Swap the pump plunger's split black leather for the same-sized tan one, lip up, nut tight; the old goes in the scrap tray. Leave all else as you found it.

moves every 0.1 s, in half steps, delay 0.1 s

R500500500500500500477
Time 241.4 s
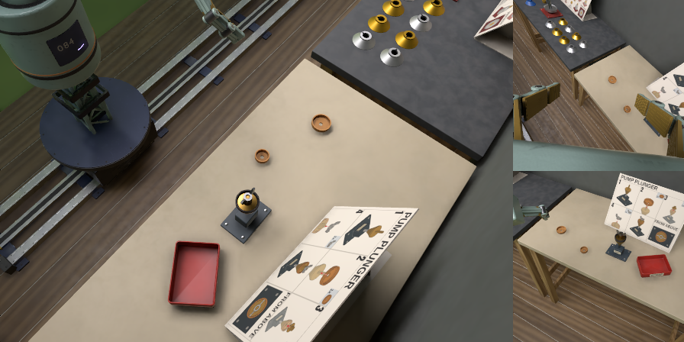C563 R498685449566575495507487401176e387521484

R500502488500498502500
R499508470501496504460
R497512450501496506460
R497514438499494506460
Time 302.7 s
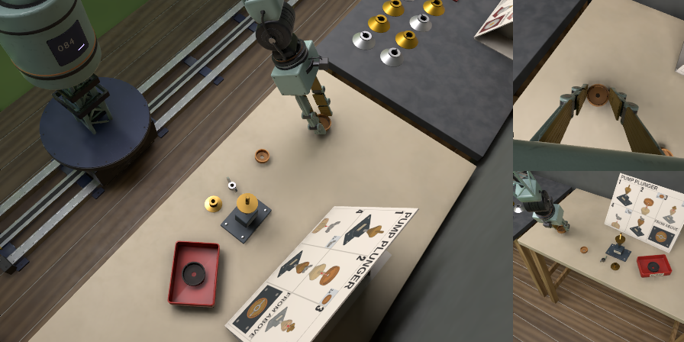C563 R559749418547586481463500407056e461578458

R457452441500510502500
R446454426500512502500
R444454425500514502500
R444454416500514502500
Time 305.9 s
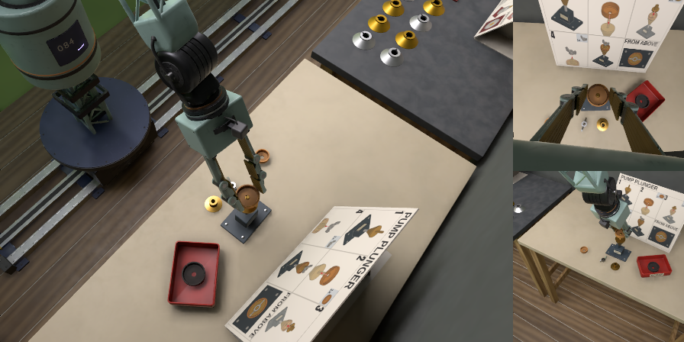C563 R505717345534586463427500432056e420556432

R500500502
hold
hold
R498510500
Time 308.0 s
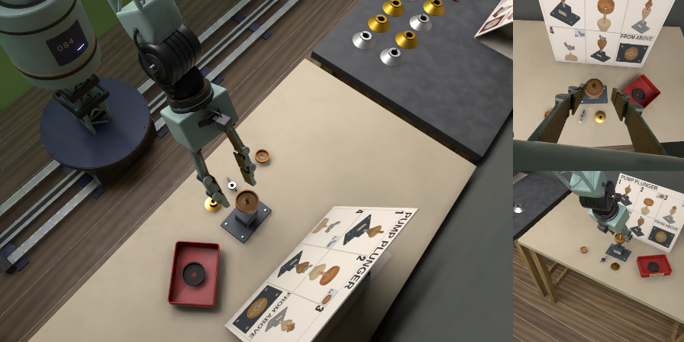C563 R494717350534586463426500432067e414551433

R464534517502498502500
R480536512502496502500
R481536509
R479536510500498502500
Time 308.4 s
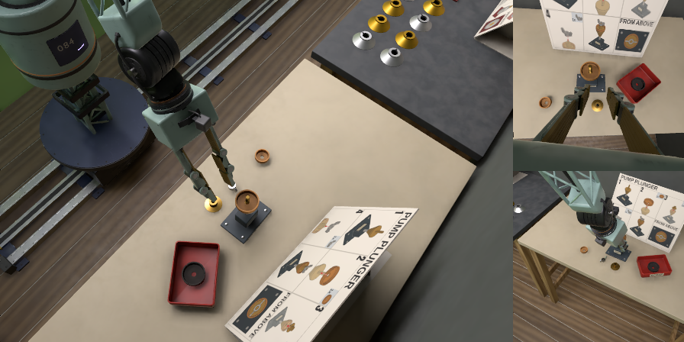C563 R487724353535587464428500430045e413552430

R481550509500496502500
R487562506500494502500
R492560503500492502500
R496548503
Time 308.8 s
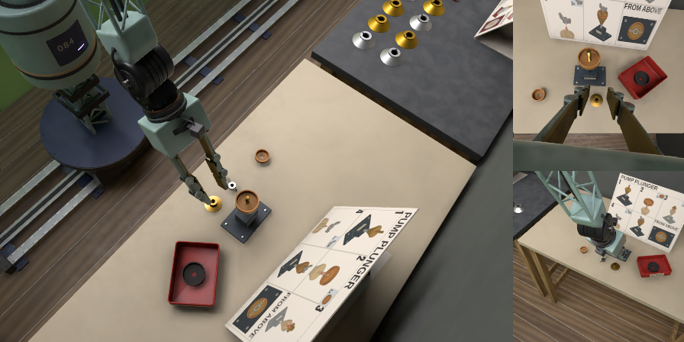C563 R483734354535587465430500429045e416557426

R498526502502496500500
hold
R498498500500500500500
hold
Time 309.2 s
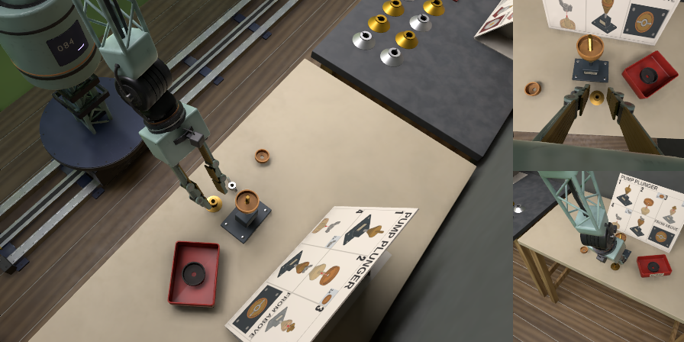C563 R483740355536587467433500426045e418561422

hold
R502522500500496500492
R502542500500494500491
R502548498500494500500
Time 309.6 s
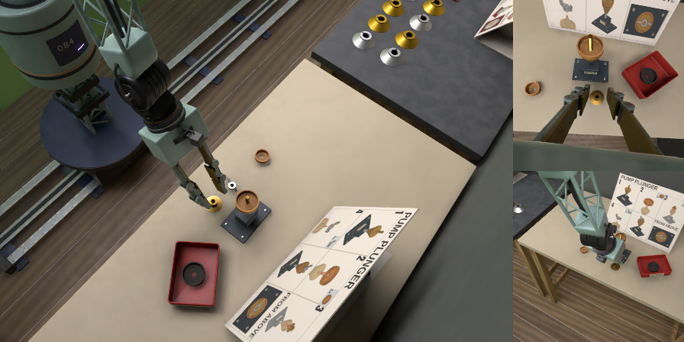C563 R483743355536587468434500425040e419564419

R500532500500494500500
R498516500
hold
R500500502
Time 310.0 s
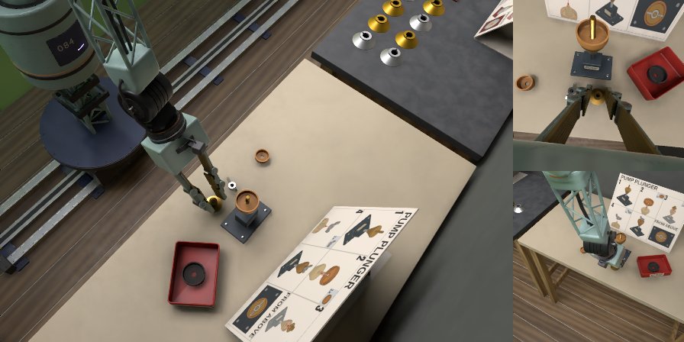C563 R483749354537587469436500423036e421567417

R502500500500500500464
R500500500
hold
hold
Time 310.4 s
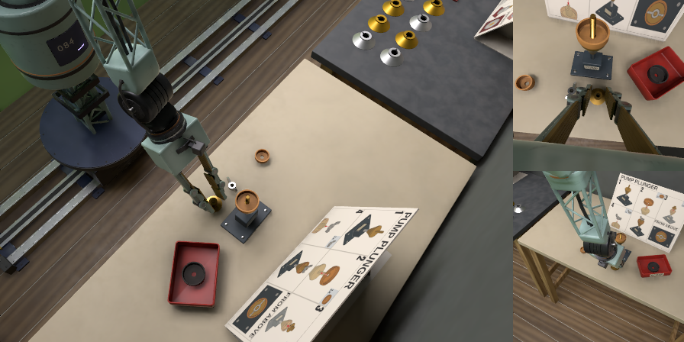C563 R483749355537587469436500423035e421567417

hold
hold
hold
hold
R502476500500504500500
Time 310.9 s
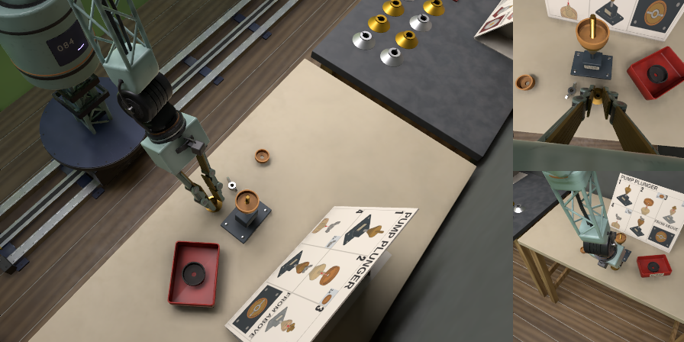C563 R483749355537587469436500423021e420567417

R502448500500508500500
R502420500500512500500
R508406497500514500500
R513400496500512502500
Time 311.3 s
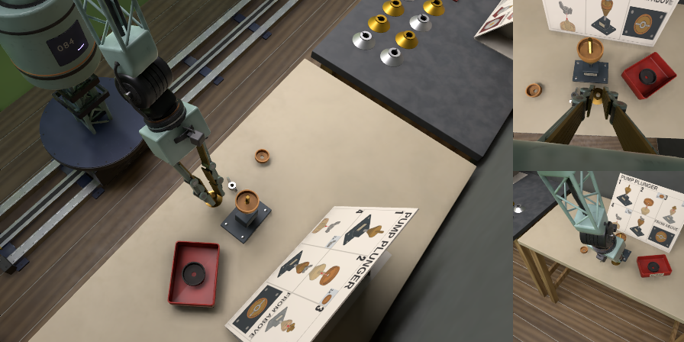C563 R484734354535587466430500429021e416557426

R521398492500510502500
R534404484500510500500
R545410480500508500500
R558426471
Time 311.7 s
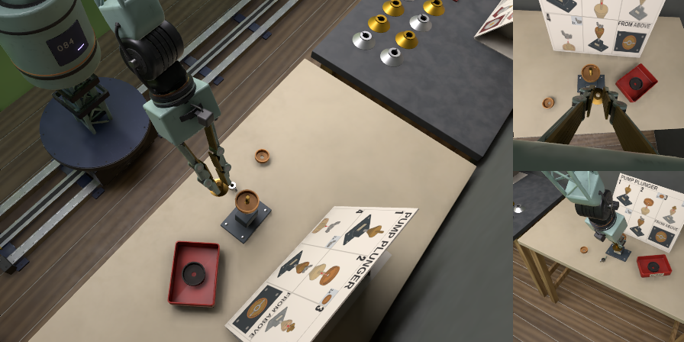C563 R489715352532588464425500433021e412549434

R566450470498502498500
R564482470
R551506477
R528522487497498496500
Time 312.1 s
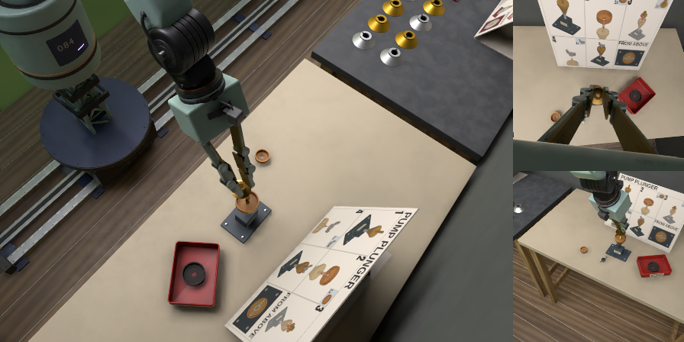C563 R504708346531588464424499435021e417551436

R509524496
R500518500
hold
hold
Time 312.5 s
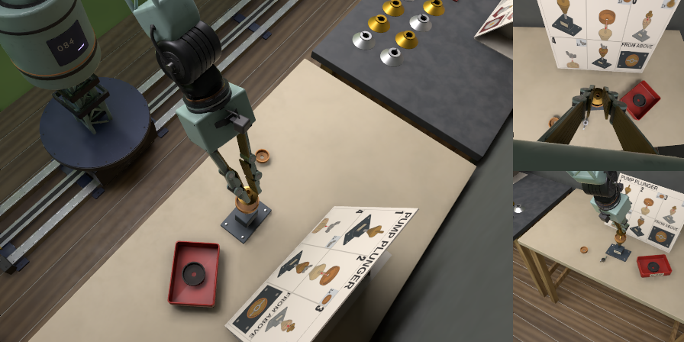C563 R505711345532587463425500434021e418553434

hold
hold
R500504500
R500508500500498500500
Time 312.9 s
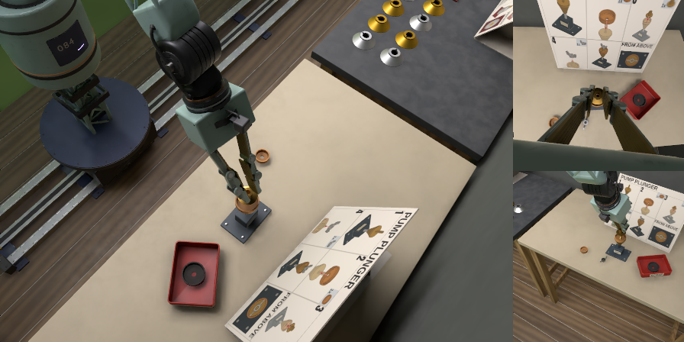C563 R505711345532587463425500434021e418553434

R500510500
R500508500
R500508500
R500510500
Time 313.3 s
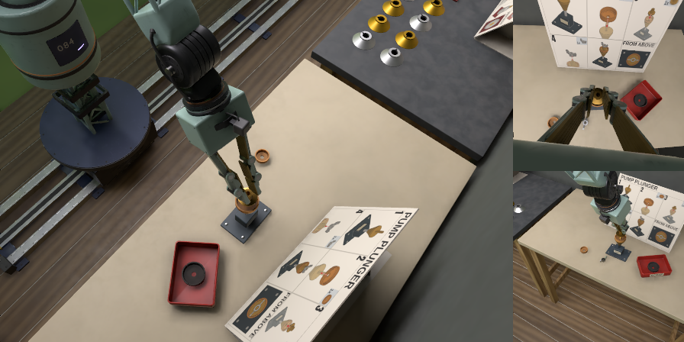C563 R505713345533587464426500433021e419554433

hold
hold
hold
R500514500
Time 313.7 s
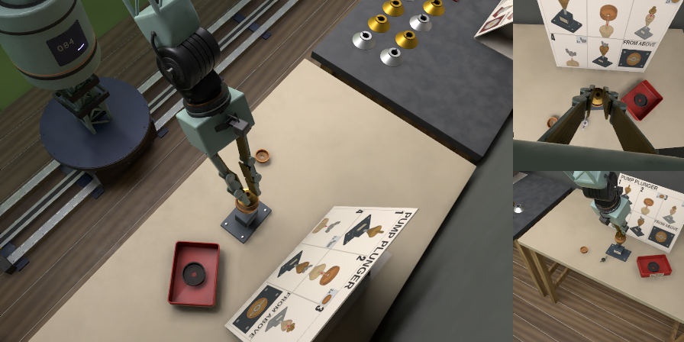C563 R505714345533587464426500433021e419555433

R500526500500498500500
R500532500
R498524500500498500517
R498512500
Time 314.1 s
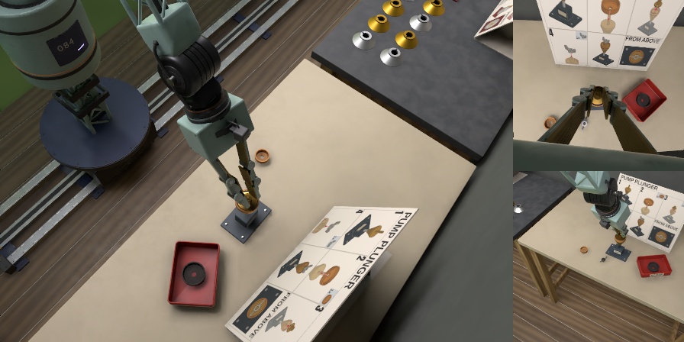C563 R505720345533587464426500432021e421557431

hold
hold
R500502500
hold
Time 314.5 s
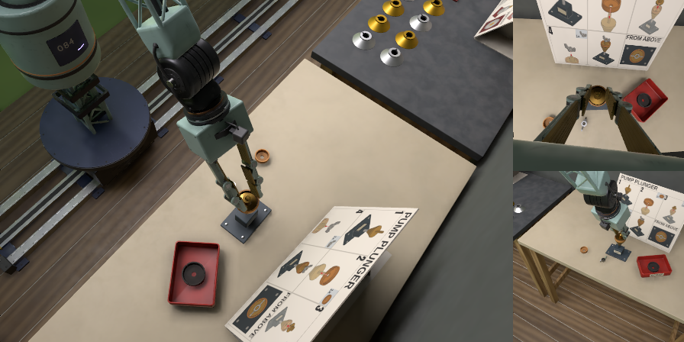C563 R505721345533587464427500432038e422558430

hold
hold
R500476502503504504500
R497456509507508507503
R486458537514508512500
